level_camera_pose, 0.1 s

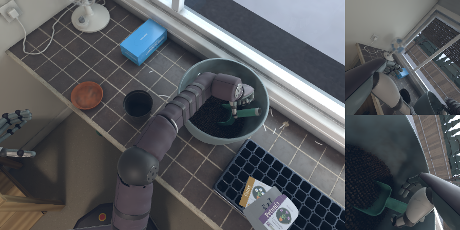R 306 840 381, 31 90 -32, 47 14 87, 54, tips 15 5 140, 23 74 140, 6 74 140, -9 32 69, -22 32 62. L -378 636 201, 91 18 36, 38 -9 -92, 114, tips 15 24 137, 21 -109 141, 4 -109 141, -13 -110 136, -28 -111 118. Camera 1017, 4 92 38, 100 -4 0
R576710345531590468547514587054t500500500i500500500m500500500r500500500l500500500 L406659300591518536538491408114t500500500i500500500m500500500r500500500l500500500

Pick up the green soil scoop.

R578716344531590468547514587054t500502499i501503501m500502500l500500501 L405659300591518536538491408114
